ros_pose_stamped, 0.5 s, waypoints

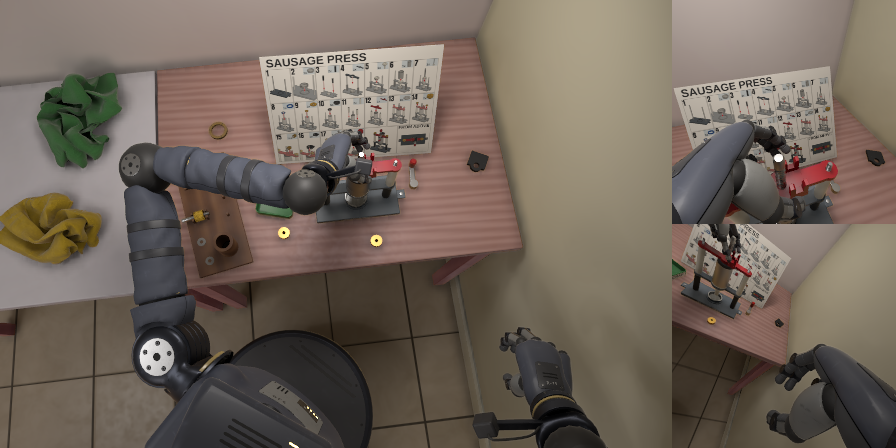R 401 -240 1071, 0 0 -100, 88 48 0, 33, tips 15 23 125, 24 71 125, 6 71 125, -10 41 66, -22 39 59. L 572 176 988, 39 -40 -83, -71 -70 0, 55, tips 15 -11 125, 24 -82 125, 7 -81 125, -10 -40 66, -21 -39 59. Base. Camera 242 -8 1869, 21 16 -96, 61 -80 0
right_pose: {position: {x: 0.4011, y: -0.2402, z: 1.0705}, orientation: {x: -0.510, y: -0.860, z: 0.001, w: 0.001}}
right_gripper: {position: 0.0328}
right_thumb: {thumb_x: 0.0149, thumb_y: 0.0231, thumb_z: 0.1246}
right_index: {index_x: 0.0240, index_y: 0.0708, index_z: 0.1253}
right_middle: {middle_x: 0.0061, middle_y: 0.0708, middle_z: 0.1254}
right_ring: {ring_x: -0.0098, ring_y: 0.0405, ring_z: 0.0658}
right_little: {little_x: -0.0215, little_y: 0.0390, little_z: 0.0593}
left_pose: {position: {x: 0.5721, y: 0.1755, z: 0.9878}, orientation: {x: 0.883, y: -0.369, z: 0.267, w: 0.114}}
left_gripper: {position: 0.0552}
left_thumb: {thumb_x: 0.0148, thumb_y: -0.0114, thumb_z: 0.1247}
left_index: {index_x: 0.0241, index_y: -0.0817, index_z: 0.1255}
left_middle: {middle_x: 0.0066, middle_y: -0.0815, middle_z: 0.1253}
left_ring: {ring_x: -0.0099, ring_y: -0.0401, ring_z: 0.0658}
left_little: {little_x: -0.0211, little_y: -0.0391, little_z: 0.0590}
base: {forward: 0.0000, left: 0.0000, turn_left: 0.000}

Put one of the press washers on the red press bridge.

right_pose: {position: {x: 0.4010, y: -0.2406, z: 1.0705}, orientation: {x: -0.510, y: -0.860, z: 0.000, w: 0.002}}
right_thumb: {thumb_x: 0.0150, thumb_y: 0.0224, thumb_z: 0.1246}
right_index: {index_x: 0.0242, index_y: 0.0717, index_z: 0.1254}
right_middle: {middle_x: 0.0060, middle_y: 0.0711, middle_z: 0.1254}
right_ring: {ring_x: -0.0099, ring_y: 0.0405, ring_z: 0.0655}
right_little: {little_x: -0.0213, little_y: 0.0390, little_z: 0.0594}
left_pose: {position: {x: 0.5565, y: 0.1190, z: 1.0360}, orientation: {x: 0.846, y: -0.495, z: 0.182, w: 0.079}}
left_gripper: {position: 0.0557}
left_thumb: {thumb_x: 0.0146, thumb_y: -0.0116, thumb_z: 0.1247}
left_index: {index_x: 0.0241, index_y: -0.0819, index_z: 0.1255}
left_middle: {middle_x: 0.0066, middle_y: -0.0816, middle_z: 0.1253}
left_ring: {ring_x: -0.0099, ring_y: -0.0401, ring_z: 0.0661}
left_little: {little_x: -0.0207, little_y: -0.0391, little_z: 0.0590}
